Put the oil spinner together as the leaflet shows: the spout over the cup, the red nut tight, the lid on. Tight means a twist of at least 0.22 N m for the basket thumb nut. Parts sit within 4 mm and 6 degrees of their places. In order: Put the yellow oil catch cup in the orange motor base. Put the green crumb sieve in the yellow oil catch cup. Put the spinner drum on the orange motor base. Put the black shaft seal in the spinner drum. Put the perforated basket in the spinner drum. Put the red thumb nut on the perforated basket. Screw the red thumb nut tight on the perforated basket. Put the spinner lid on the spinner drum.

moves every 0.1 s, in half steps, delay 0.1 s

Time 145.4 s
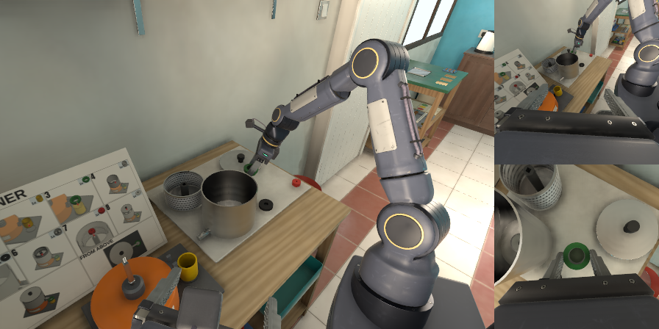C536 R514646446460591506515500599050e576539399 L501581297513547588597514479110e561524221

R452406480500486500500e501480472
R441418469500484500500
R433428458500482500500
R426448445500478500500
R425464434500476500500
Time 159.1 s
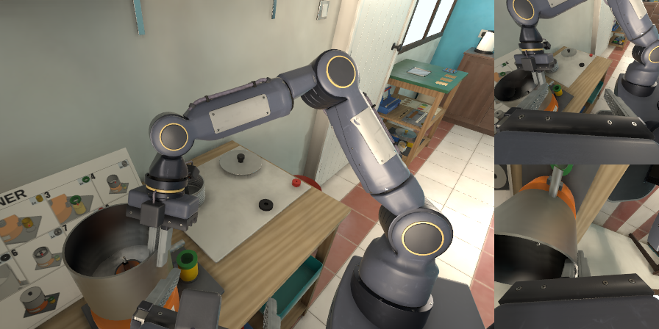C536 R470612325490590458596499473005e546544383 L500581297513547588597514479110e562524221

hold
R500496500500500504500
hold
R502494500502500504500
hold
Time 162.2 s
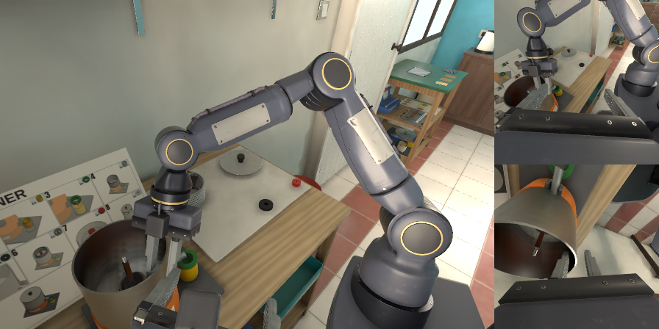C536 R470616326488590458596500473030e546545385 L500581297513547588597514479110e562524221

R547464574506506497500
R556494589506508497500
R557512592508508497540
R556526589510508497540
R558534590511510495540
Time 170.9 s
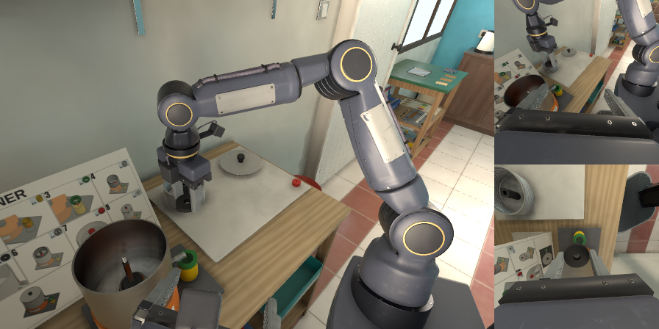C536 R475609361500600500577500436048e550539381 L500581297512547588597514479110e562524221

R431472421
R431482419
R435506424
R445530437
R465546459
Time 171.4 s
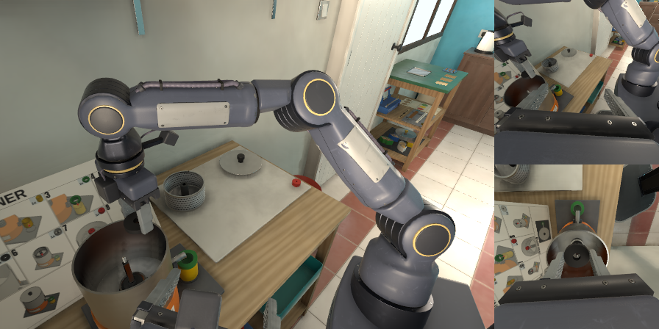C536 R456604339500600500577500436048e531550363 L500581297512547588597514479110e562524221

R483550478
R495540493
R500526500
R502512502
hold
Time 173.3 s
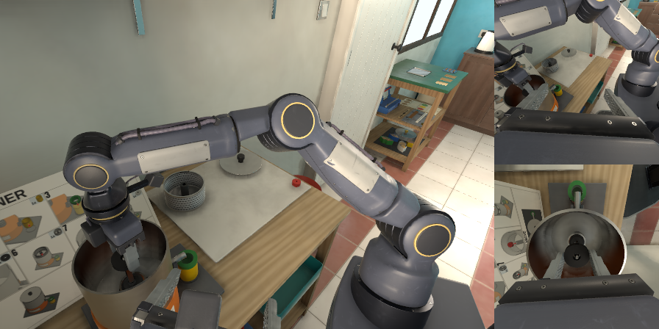C536 R451622333500600500577500436048e524557360 L500581297513547588597514479110e562524221

R502564502
R502552500
R502538500e491518509
R502526500
R502516500
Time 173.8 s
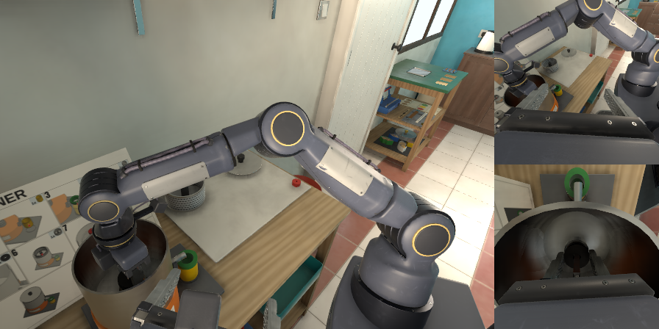C536 R451638333500600500577500436048e522562362 L500581297513547588597514479110e562524221

hold
R502502502
hold
hold
R504500502500500500516
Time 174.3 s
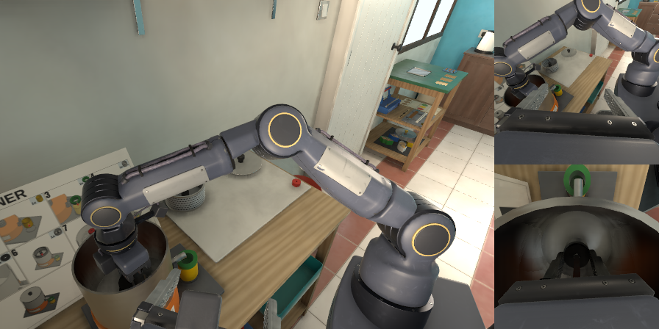C536 R451640333500600500577500436048e521563362 L500581297513547588597514479110e561523221

hold
hold
hold
hold
hold
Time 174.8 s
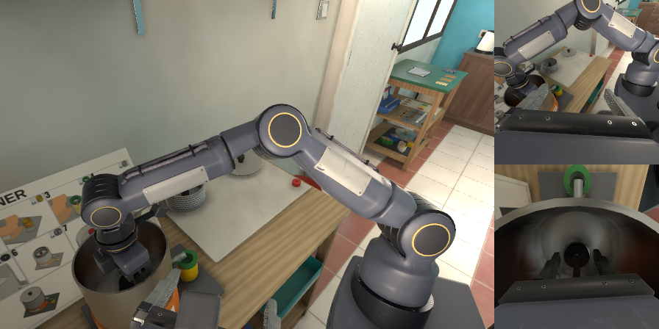C536 R451640333500600500577500436064e521563362 L500581297513547588597514479110e561523221

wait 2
R502480500
R502456500
R502430500
R504416500
R502406500
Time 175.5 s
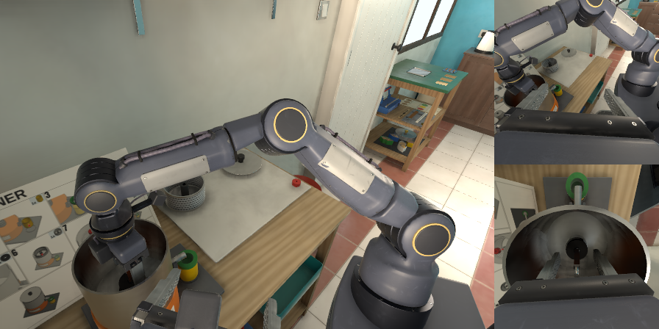C536 R451630333500600500577500436064e523560362 L500581297513547588597514479110e562523221

R503404504500502500500
R505408523498506502500
R508416547496508503500
R513442576496510503500
R516474599496514503488
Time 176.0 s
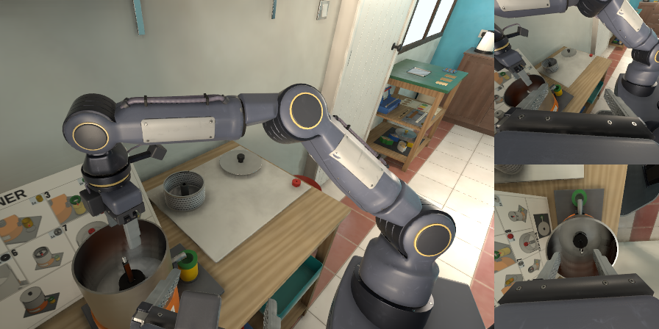C536 R451606340498600498574500433064e528553361 L500581297513547588597514479110e561523221

R517500611493518505500
R517514611493522507500
R517522609493526509500e542494572
R517528609493530511500
R515530607492532513500
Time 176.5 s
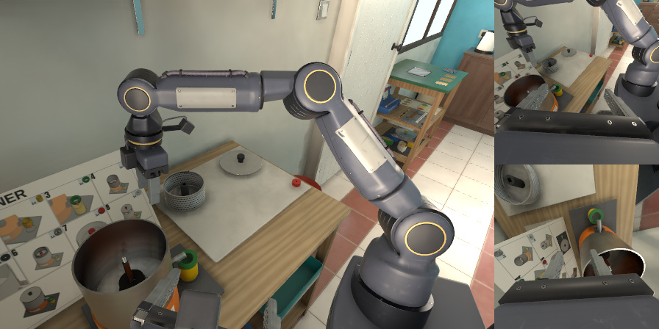C536 R455609368491599493559500419052e538549379 L500581297513547588597514479110e561523221

R513530606492532515500
R513530606492532515500
R513530604492532515500
R513532608494532515500
R513534606496528514500
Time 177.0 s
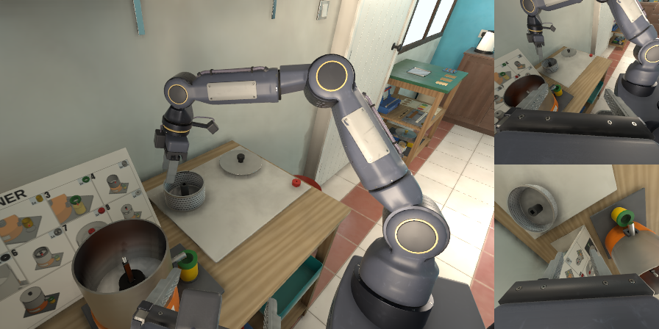C536 R458617397475596491532500405052e549548393 L501581297513547588597514479110e561523221

R514540602499524512500
R512546598499520510500
R509556592499518508500
R507562577499514506500
R503562555499510506500
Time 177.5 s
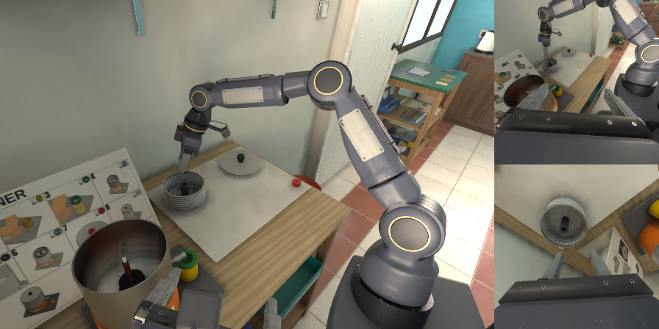C536 R460630423465594495513499401052e554554402 L501581297513547588597514479110e561523221

R500554532502506504500
R500540514502504502500
R500524504
R500510500500502502500
hold
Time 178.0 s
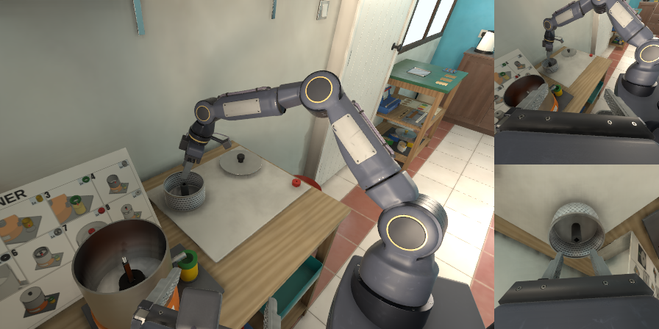C536 R460641430463593497509500400052e552561407 L501581297513547588597514479110e561523221

R502498498
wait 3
R500498496
hold
R500498496
hold
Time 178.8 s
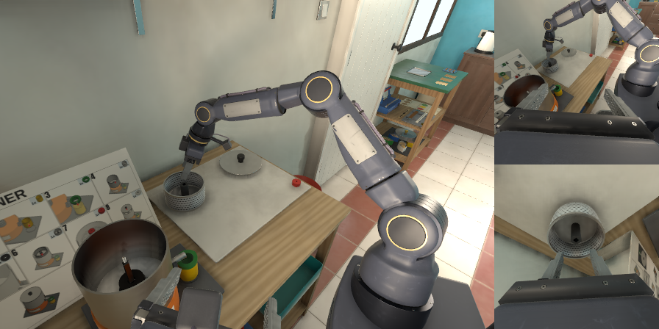C536 R460642429462593497508500400052e552561407 L501581297513547588597514479110e561523221

hold
hold
R500518500
R496538500
R496556500
R494560499
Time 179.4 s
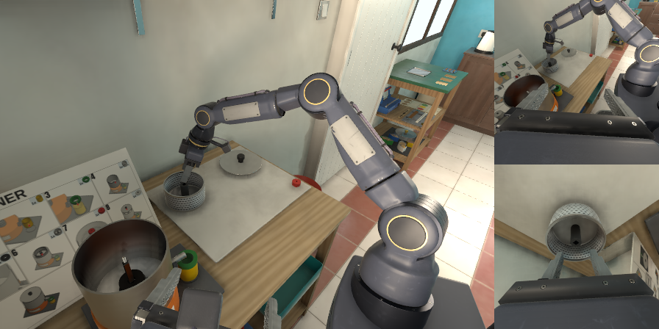C536 R460646429463593496508500400052e551563407 L501581297513547588597514479110e561523221

R496554498e487536510
R498538498500500500484
R500526500
R500518500
R500508500
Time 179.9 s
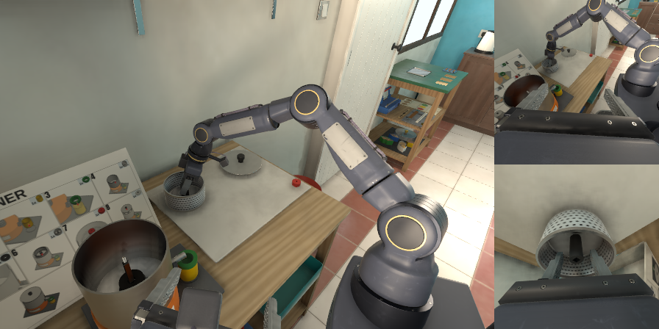C536 R458659429463593496508499400052e548570409 L501581297513547588597514479110e562524221

hold
hold
R502498498500500500482
hold
hold
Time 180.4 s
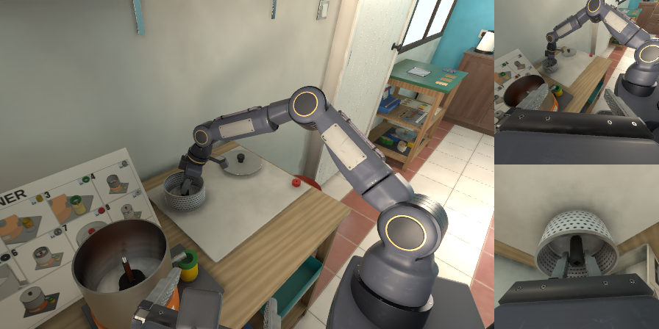C536 R458660429463593496508499400027e547571409 L501581297513547588597514479110e562524221

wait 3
R500480498
R500460498
R500444498
R502444498
R502454498
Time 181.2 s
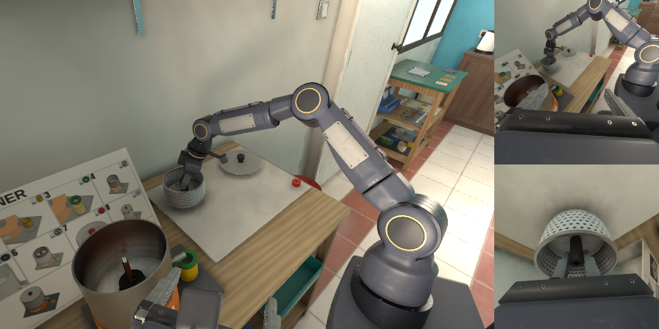C536 R458654429463593496508499400026e549568408 L501581297513547588597514479110e562524221

R502470500
R500486498
hold
hold
hold
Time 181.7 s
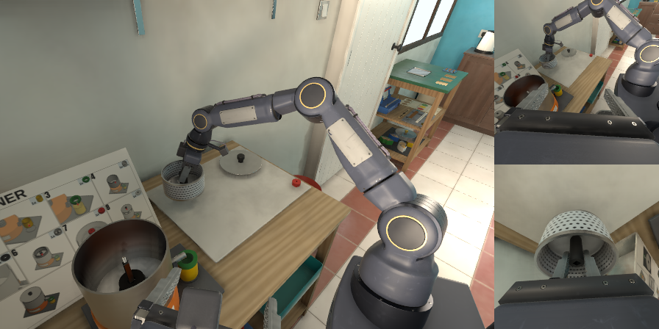C536 R458647429463593496508499400026e550565407 L501581297513547588597514479110e562524221

R502478498
R502456498
R501428492
R502410486
R501400476
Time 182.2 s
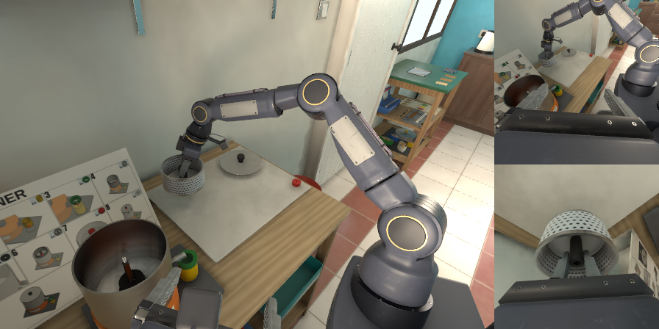C536 R458639429463593496508499400026e551561406 L501581297513547588597514479110e562524221

R498398466
R496400453
R497410443
R497418429500502500500
R494426419
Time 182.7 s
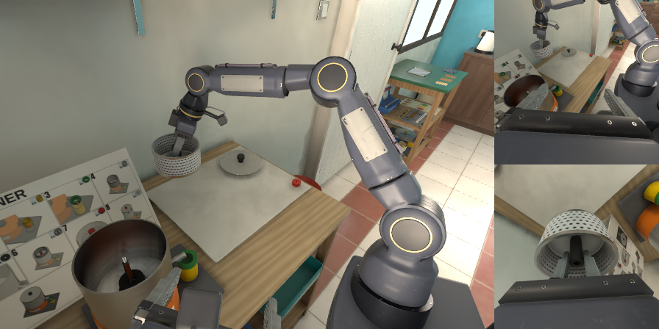C536 R457614419463593497508500400026e554550398 L501581297513547588597514479110e562524221

R493438412
R494448405
R494458403e500478470
R492466398e495482471
R491472396500502502500
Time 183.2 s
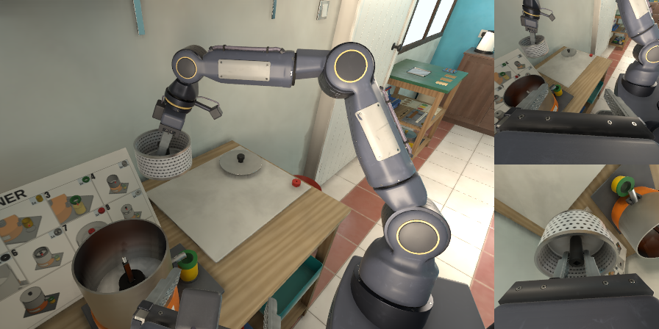C536 R455599395463593497507500400026e555541389 L501581297513547588597514479110e562524221

R493478394
R493482396
R491482394
R491484390
R493488392498500500500
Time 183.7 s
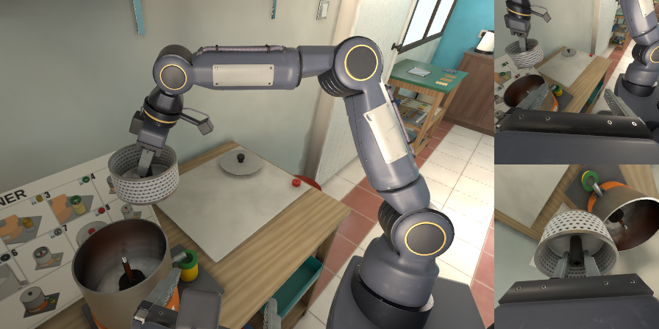C536 R452593367462593498506500400026e553537379 L501581297513547588597514479110e561524221

R493496396
R492506398
R494522405
R495538423
R498548451
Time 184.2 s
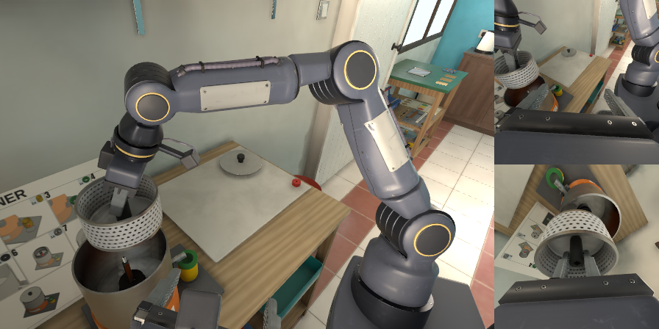C536 R450595339462593497506499400026e546537367 L500581297513547588597514479110e561524221

R501548476
R503536492
R502520500e491508505
R502506502e493506505
R502500500500502500500e496504502
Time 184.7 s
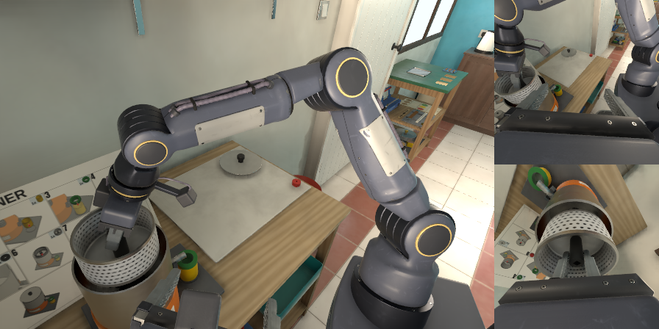C536 R449605332462593497506499400026e543538365 L500581297513547588597514479110e562524221

hold
hold
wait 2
R504498502
R503498504
hold
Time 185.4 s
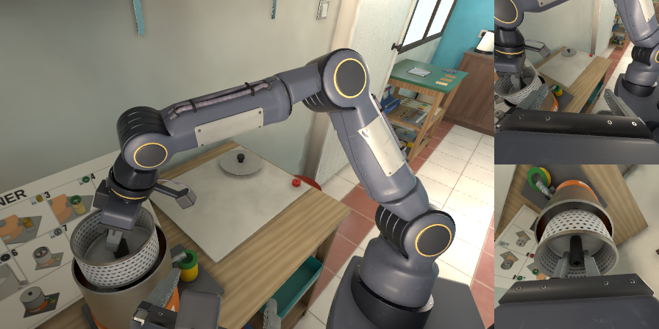C536 R449606332463593497505499400026e542539365 L500581297513547588597514479110e562524221

hold
R504496500
hold
R504506500
R502524498
R502542500
R504554500
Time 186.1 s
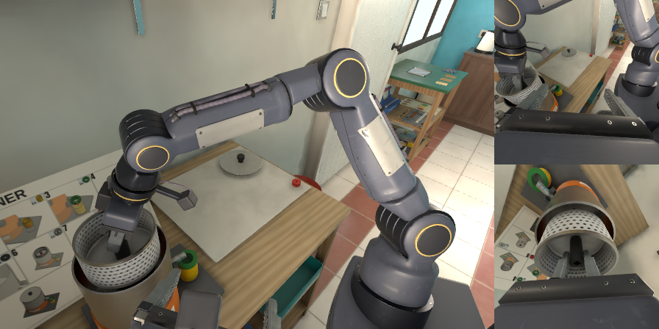C536 R449608333462593497505499400026e542539365 L501581297513547588597514479110e562524221

R504558500
R504558500502498500500
R504550500
R504538500500500500500
R502526502
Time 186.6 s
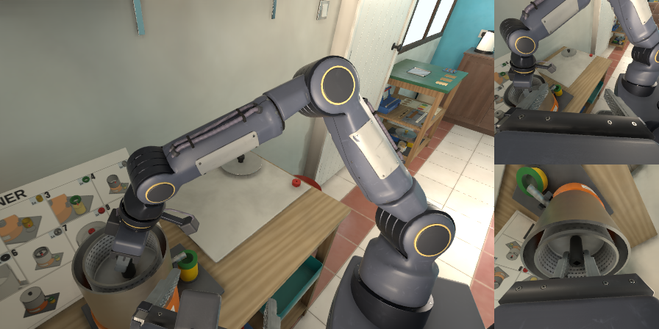C536 R449623332462593498506500400026e539542365 L500581297513547588597514479110e562524221

R502518502
R504510500
hold
hold
R504500500500500500519
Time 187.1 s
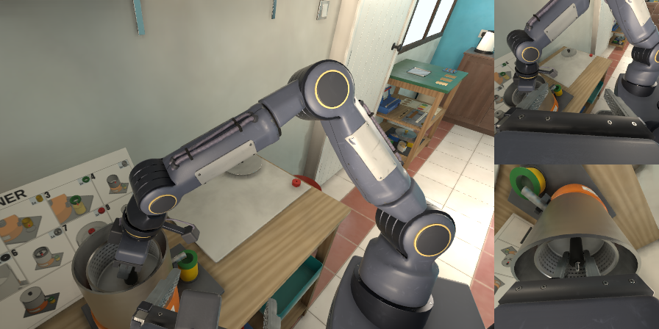C536 R449628333462592498506500400026e537543365 L500581297513547588597514479110e562524221

hold
hold
hold
hold
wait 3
R502480500
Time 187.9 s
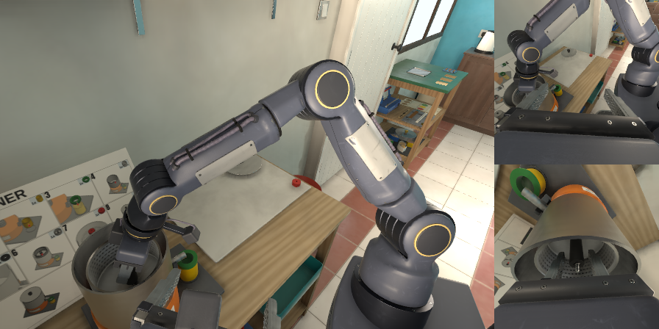C536 R450628333462593498506500400045e537543365 L500581297513547588597514479110e562524221

R502456500
R504428502500500500500
R509416509
R526418531500500498500
R546432556500498496500
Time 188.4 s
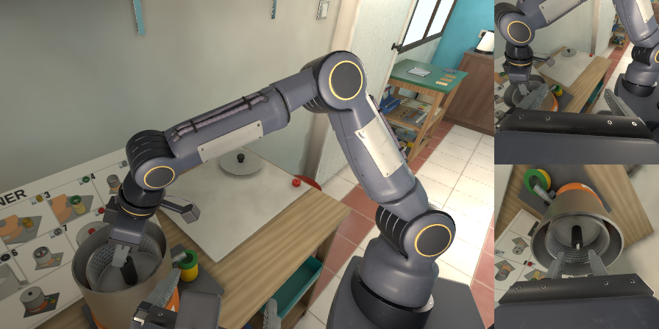C536 R451613334462593498506500400045e541540366 L500581297513547588597514479110e562524221

R559460578500498496500
R564488586500498496500
R566508591501498494500
R565516593499498494511
R561522592501498494500e551496543
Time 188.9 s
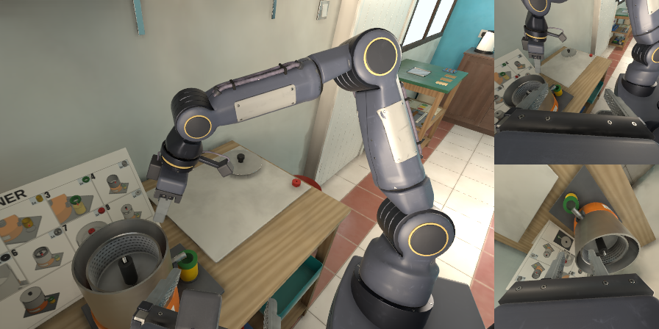C536 R466608355466594497508500400045e558533376 L501581297513547588597514479110e561524221

R561526594501498492500
R562528590501496490500
R564528590501496490500
R566526591501496490500
R566528589501498490500
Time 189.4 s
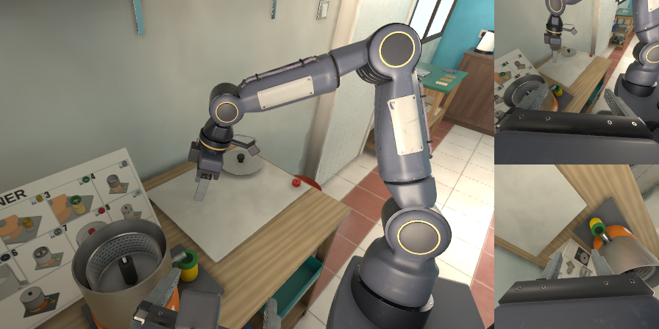C536 R482615380473596497511500401056e571532385 L500581297513547588597514479110e561524221

R568528583501496490500
R572528583501496490500
R575528580501496488500
R577528578503496488500
R580528574503496490500
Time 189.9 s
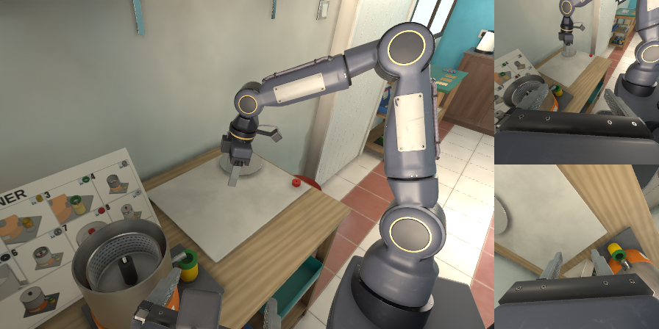C536 R501623403483598497514500401056e580531389 L501581297513547588597514479110e561524221

R584526573501496490500
R588526571501496490500
R588528569503496490500
R589528567503498490500
R589526565503498490500
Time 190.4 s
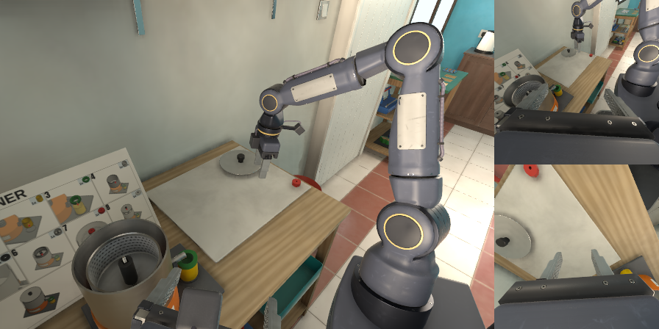C536 R523630422491600498518500402056e586531390 L501581297513547588597514479110e561524221

R589526565501498492500
R587526565501496494500
R585528565503498494500
R585528567502498496500
R579530564500498496500
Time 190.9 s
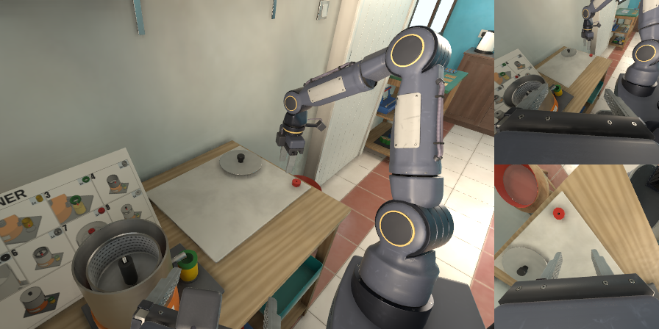C536 R546638440497600499520500402056e590533393 L501581297513547588597514479110e561524221

R569536559
R553540545502500496500
R535540530
R518532516
R509520507
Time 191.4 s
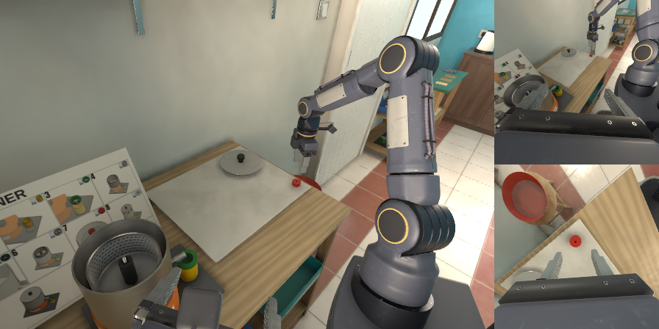C536 R560648453500600500521500402056e591538401 L501581297513547588597514479110e561524221

R504510500
hold
hold
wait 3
R498498496
hold
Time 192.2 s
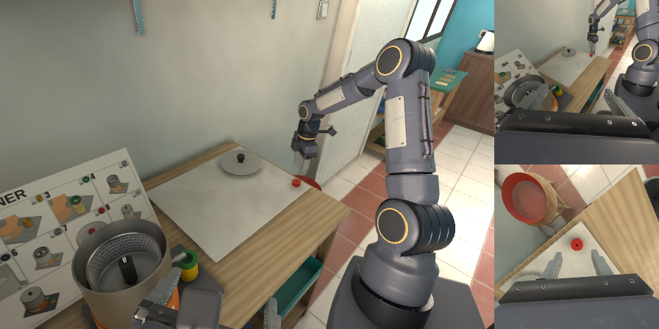C536 R560651453500600500521500402056e590540402 L501581297513547588597514479110e561524221

hold
hold
R502500498500494500500e507504505
R502504498500486500500
R502510498500478500500
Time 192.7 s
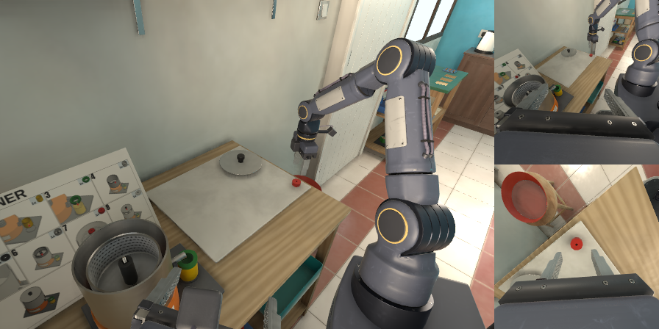C536 R560651453500600500523500403056e591540403 L501581297513547588597514479110e561524221

R500514498500472500500
R500520498500466500500
R500522498500466500500
R500526498500466500500
R500530498500470500500
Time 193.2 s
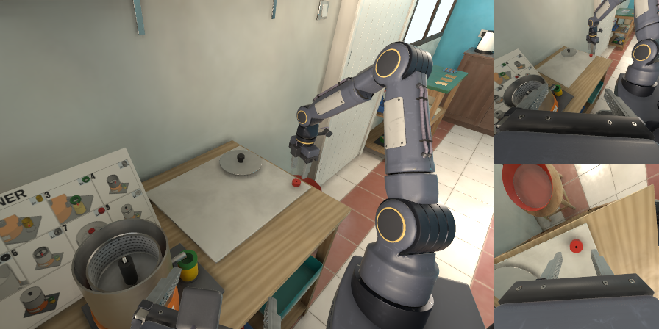C536 R560655453500600500547500412056e592543406 L501581297513547588597514479110e561524221

R502538498500476500500
R502542498502484500500
R500538498502492500500
R500528498500498500485
R502520500
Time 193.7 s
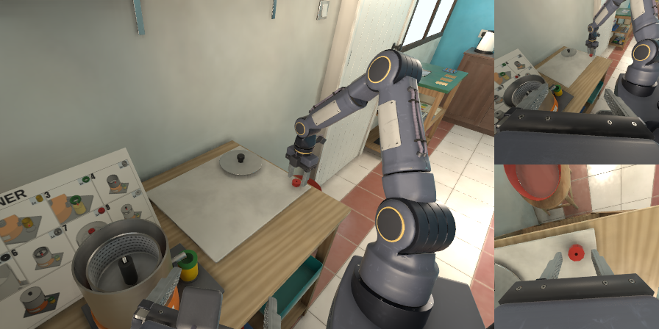C536 R560666453500600500563500423056e590548411 L501581297513547587597514479110e561524221

R502516498
R502508498
hold
hold
R500498498500500502460
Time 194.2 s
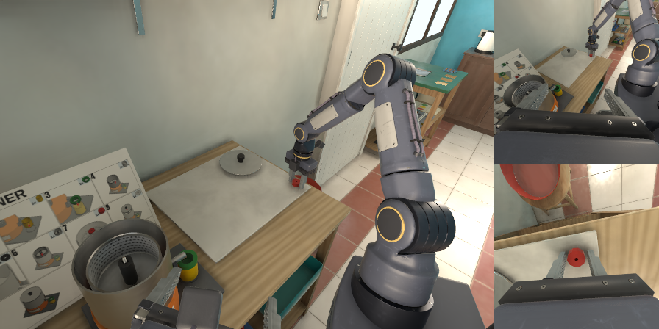C536 R560669453500600500563500423041e590550412 L501581297513547588597514479110e561524221

hold
hold
hold
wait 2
R502480498
R502460498
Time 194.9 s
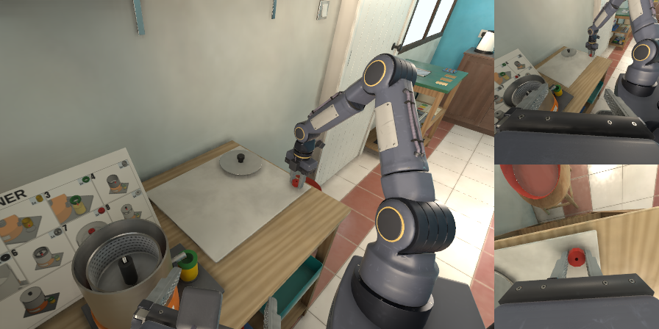C536 R560669453500600499563500423032e590550412 L501581297513547587597514479110e561524221

R502448498
R502448498
R500458498
R500472498
R500486498
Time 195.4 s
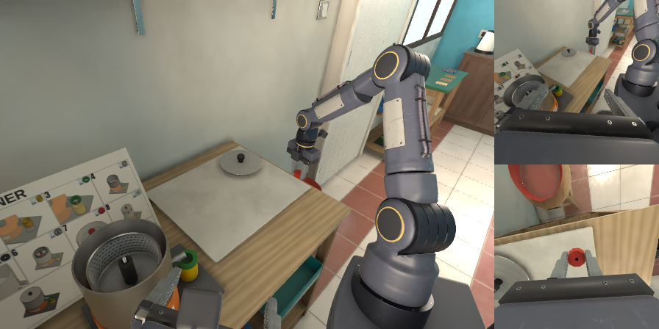C536 R560658453499600500563500422032e592544407 L501581297513547588597514479110e561524221

hold
hold
R497480494500498500500
R488460484500496500500
R466446466500492500500
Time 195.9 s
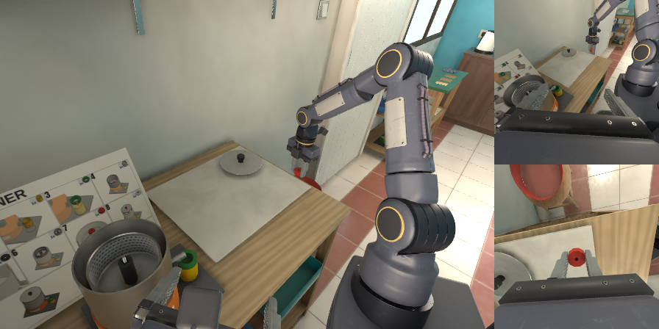C536 R559654452499600500564500423032e593543406 L501581297513547587597514479110e561524221

R446446447500490500500
R429452435500490498500
R422460430500488500500
R416464429500484500500
R418464432500482500500
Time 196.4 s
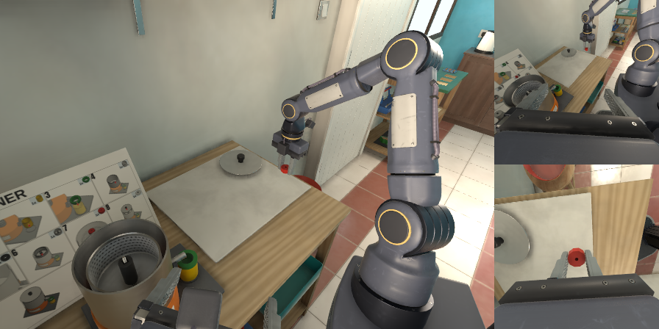C536 R542642437500600500571500430032e590536397 L501581297513547587597514479110e561524221

R413464433500480500500
R415466433498478502500
R416466431498476502500
R416466431500474500500
R418466430500470500500
